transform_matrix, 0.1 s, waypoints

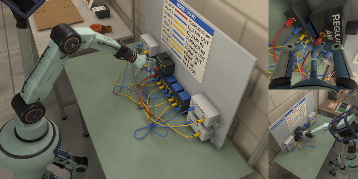R 573 333 145, 76 5 -65, 51 -66 55, 1, tips 0 -8 133, 6 4 129, -7 7 134. Base. Camera 447 -811 1105, 1 72 -70, 100 -2 0
matrix: 0.406 0.513 0.757 0.573 0.748 -0.662 0.048 0.333 0.526 0.546 -0.652 0.145; gripper: 0.001; thumb: 0.000 -0.008 0.133; index: 0.006 0.004 0.129; middle: -0.007 0.007 0.134
base: 0.000 0.000 0.000

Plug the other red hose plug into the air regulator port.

matrix: 0.400 0.513 0.760 0.566 0.750 -0.660 0.050 0.331 0.527 0.549 -0.648 0.146; gripper: 0.000; thumb: 0.000 -0.002 0.129; index: 0.003 0.002 0.128; middle: 0.001 0.000 0.127
